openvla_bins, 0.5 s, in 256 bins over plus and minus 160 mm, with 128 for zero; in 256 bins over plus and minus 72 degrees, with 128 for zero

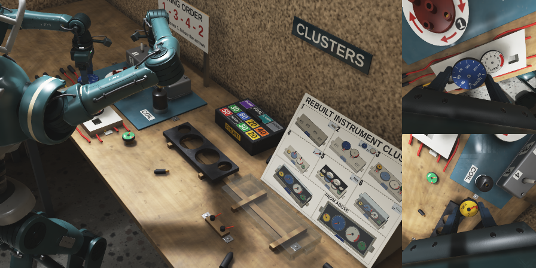R -136 -191 1663, 0 79 62, 18 -61 77, 42. L -408 -203 1788, -1 80 61, 0 61 -80, 76. Base. Camera 1049, 0 -79 -61

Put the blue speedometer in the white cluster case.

128 128 128 128 128 128 71 104 157 153 128 166 157 151 128 128 128
